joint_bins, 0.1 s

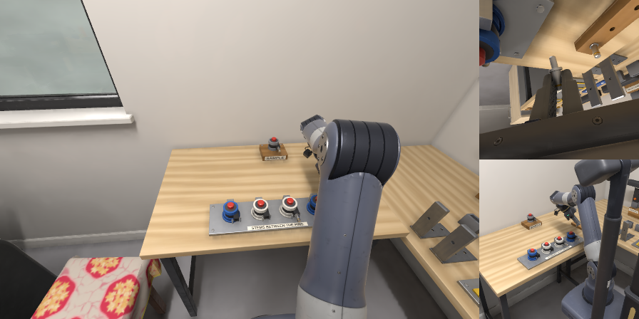R joints 16 40 68 -34 93 -57, 464 -243 100, -44 -46 -77, 72 -70 1, 10. Torso joints 366. Base. Camera 27 146 584, 78 -7 -62, -9 -100 0

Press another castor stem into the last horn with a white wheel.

127 116 138 145 124 137 0 128 128 128 128
